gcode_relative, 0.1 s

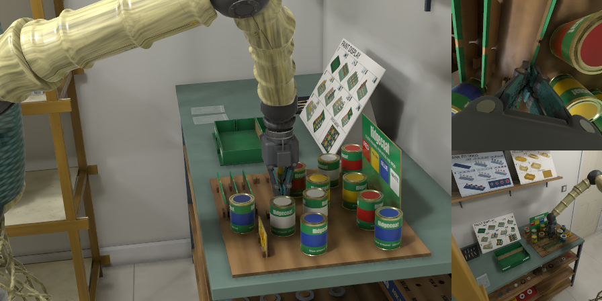R 672 -374 896, 0 0 -100, 86 -52 0, 2. Base. Camera -255 -1405 1574, 55 74 -37, 79 -61 -5

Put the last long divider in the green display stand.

G91 G1 X0.2 Y-0.6 Z8.5 A0.0 B0.0 C0.0 S0.0
